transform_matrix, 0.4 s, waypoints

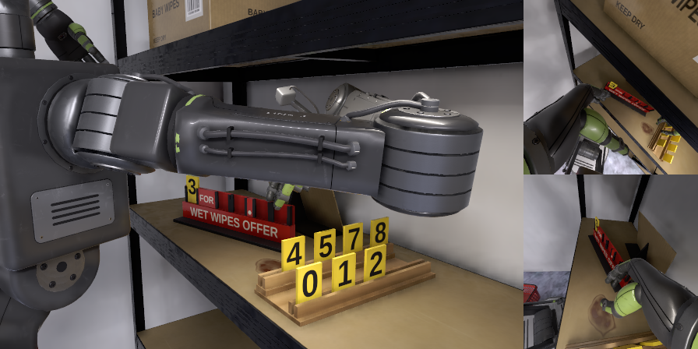R 375 -201 130, -31 32 -89, 72 69 -1, 31, tips 15 24 124, 24 70 126, 6 70 125, -10 40 66, -21 39 59. L 270 155 385, 15 -76 -63, -75 -50 43, 96, tips 15 12 123, 21 -106 124, 4 -106 125, -13 -107 122, -28 -104 102. Base. Camera -258 -628 318, 79 58 -18, 59 -81 -1
right matrix: -0.615 0.724 -0.313 0.375 0.649 0.690 0.322 -0.201 0.449 -0.006 -0.893 0.130; gripper: 0.031; thumb: 0.015 0.024 0.124; index: 0.024 0.070 0.126; middle: 0.006 0.070 0.125; ring: -0.010 0.040 0.066; little: -0.021 0.039 0.059
left matrix: 0.644 -0.749 0.153 0.270 -0.403 -0.503 -0.765 0.155 0.650 0.431 -0.626 0.385; gripper: 0.096; thumb: 0.015 0.012 0.123; index: 0.021 -0.106 0.124; middle: 0.004 -0.106 0.125; ring: -0.013 -0.107 0.122; little: -0.028 -0.104 0.102
base: 0.000 0.000 0.000

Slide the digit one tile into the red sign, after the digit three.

right matrix: -0.807 0.422 -0.414 0.321 0.377 0.907 0.190 -0.352 0.455 -0.002 -0.890 0.122; gripper: 0.032; ring: -0.010 0.040 0.065
left matrix: 0.644 -0.750 0.154 0.270 -0.403 -0.503 -0.764 0.154 0.650 0.430 -0.626 0.385
